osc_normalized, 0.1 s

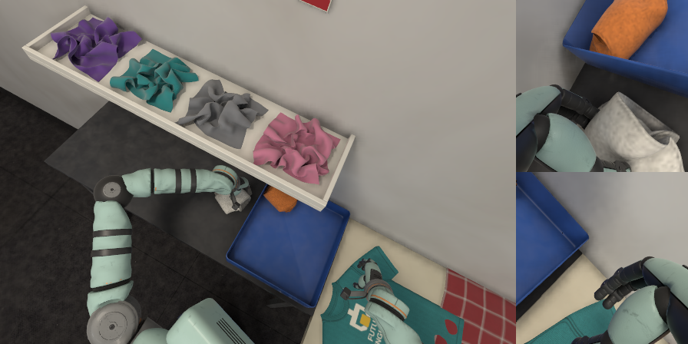R 531 -283 958, 0 0 -100, 100 -1 0, 43, tips 12 11 105, 17 67 105, 3 67 105. L 623 167 837, -17 7 -98, -93 33 18, 37, tips 13 -15 105, 18 -64 106, 4 -64 106. Base. Camera 267 23 1776, 45 11 -89, 46 -88 12

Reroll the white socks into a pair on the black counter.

[0.000, 0.000, 0.000, 0.000, 0.000, 0.000, -0.07, 0.000, 0.000, 0.000, 0.000, 0.000, 0.000, 0.000, 0.000, 0.000, 0.019, -0.008, -0.002, -0.017, -0.043, 0.001, -0.08, 0.000, 0.000, 0.000, 0.000, 0.000, 0.000, 0.000, 0.000, 0.000, 0.000, 0.000, 0.000]
